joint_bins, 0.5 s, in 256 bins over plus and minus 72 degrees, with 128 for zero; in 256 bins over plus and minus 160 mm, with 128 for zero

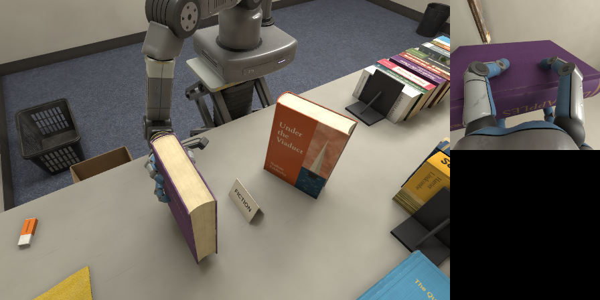R joints 65 79 84 126 92 -119, 404 -390 143, 96 -16 21, -26 -70 67, 62, tips 0 -41 122, 41 0 123, 0 35 122, -34 0 122. Torso joints 198. Camera 701 -469 579, -56 35 -75, 51 86 2

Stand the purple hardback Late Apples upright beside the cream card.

127 139 116 129 130 128 95 128 128 128 128 128 128 128 128 128 128 128 129 128
